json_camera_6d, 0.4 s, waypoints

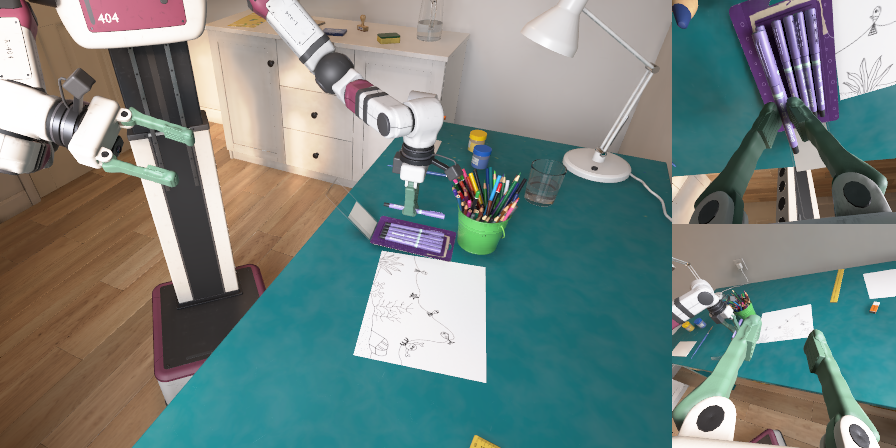R -221 -94 621, 95 29 11, -23 91 -35, 50. L 162 -37 983, 0 80 60, -32 57 -75, 8. Camera 632, 0 -80 -60
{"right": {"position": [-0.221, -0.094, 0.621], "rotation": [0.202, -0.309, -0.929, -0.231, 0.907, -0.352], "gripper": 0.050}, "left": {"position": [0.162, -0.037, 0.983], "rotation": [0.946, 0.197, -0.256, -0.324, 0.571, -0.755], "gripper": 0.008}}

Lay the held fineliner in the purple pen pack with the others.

{"right": {"position": [-0.221, -0.094, 0.621], "rotation": [0.197, -0.307, -0.931, -0.234, 0.908, -0.348], "gripper": 0.049}, "left": {"position": [0.166, -0.012, 0.994], "rotation": [0.942, 0.202, -0.269, -0.337, 0.564, -0.754], "gripper": 0.000}}
